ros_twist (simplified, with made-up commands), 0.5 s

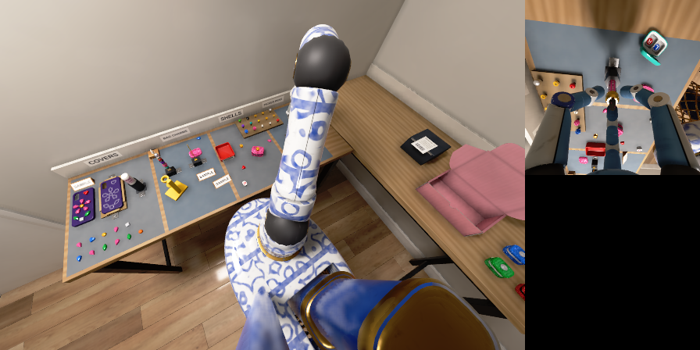R 427 -350 964, 0 0 -100, -86 51 0, 28, tips 0 -22 147, 19 11 147, -19 10 147. Base. Camera -4 115 1511, 41 -27 -87, -55 -84 0

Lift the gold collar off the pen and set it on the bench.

twist: {linear: {x: 0.000, y: -0.001, z: -0.002}, angular: {x: 0.00, y: 0.00, z: -0.06}}
gripper: {position: 0.017}
thumb: {thumb_x: 0.000, thumb_y: 0.010, thumb_z: 0.000}
index: {index_x: -0.009, index_y: -0.005, index_z: 0.001}
middle: {middle_x: 0.010, middle_y: -0.004, middle_z: 0.000}
cmd_vel: {linear: {x: 0.000, y: 0.000}, angular: {z: 0.000}}
